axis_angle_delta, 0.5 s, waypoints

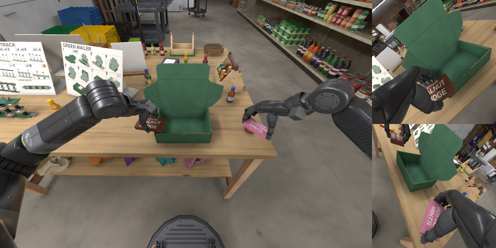R 430 -262 986, -5 8 -100, 81 58 0, 87, tips 15 -10 124, 21 91 126, 4 92 125, -13 94 122, -28 88 109. L 450 134 986, 1 -8 -100, -97 23 -2, 51, tips 15 -13 125, 21 -79 126, 3 -79 125, -13 -79 122, -28 -75 109. Base. Head 0 46. Camera 92 0 1381, 67 0 -75, 0 -100 0

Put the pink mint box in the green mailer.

right position: 4.4 1.6 -1.3; rotation: -0.34 -0.27 0.90 10.3; gripper: 7.3; thumb: 0.0 1.5 0.3; index: -0.1 -1.0 0.0; middle: 0.0 -0.5 0.0; ring: 0.0 -0.1 0.0; little: 0.0 0.1 0.0
left position: 6.0 -12.8 -2.7; rotation: 0.37 -0.30 0.88 10.9; gripper: 3.6; thumb: 0.1 -1.9 -0.2; index: 0.0 1.0 -0.1; middle: 0.0 0.6 -0.2; ring: 0.0 0.2 0.0; little: 0.0 0.0 0.0
base: 0.0 0.0 0.0
